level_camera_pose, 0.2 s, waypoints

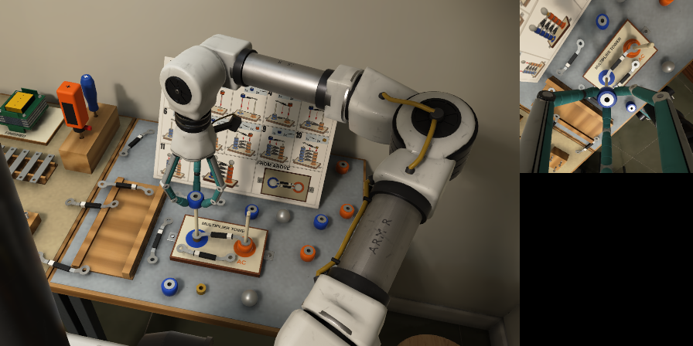R -67 711 571, 0 100 0, 1 0 -100, 27, tips 0 -20 199, 17 10 200, -18 11 199. Base. Camera 870, 6 74 67, 100 -9 0
R483678393500600500501500400027t500500500i500500500m500500500 B500500500

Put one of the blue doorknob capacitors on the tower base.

R483686393500600500501500400012t500510497i485490495m513494496
